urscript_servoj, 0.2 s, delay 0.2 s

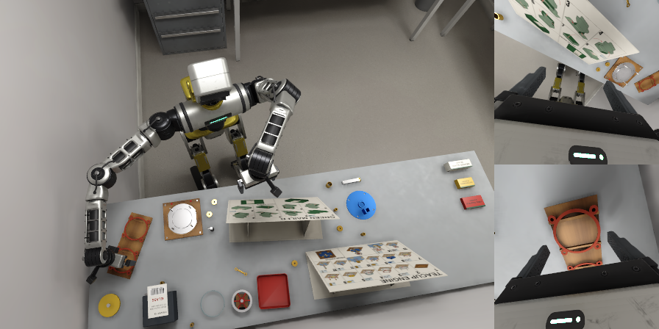R joints 94 70 -100 55 95 -87 22, 442 -590 60, -1 0 -100, -61 -79 0, 110. L joints 142 1 -123 57 -32 99 -135, 450 18 363, 0 0 -100, 0 -100 0, 110. Torso joints 348. Base. Camera 708 -150 1329, -33 16 -93, 40 92 2
servoj([1.6423, 1.2175, -1.7397, 0.9521, 1.6520, -1.5108, 0.3838]) # right
rq_move(0) # right
servoj([2.4780, 0.0107, -2.1482, 0.9882, -0.5559, 1.7289, -2.3629]) # left
rq_move(0) # left
set_torso([0.348])
set_base([0.000, 0.000, 0.0000])

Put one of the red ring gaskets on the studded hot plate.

servoj([1.5901, 1.2066, -1.7402, 0.9312, 1.6638, -1.4577, 0.3830]) # right
servoj([2.4773, 0.0099, -2.1482, 0.9868, -0.5556, 1.7300, -2.3632]) # left
set_base([0.000, 0.000, -0.0003])
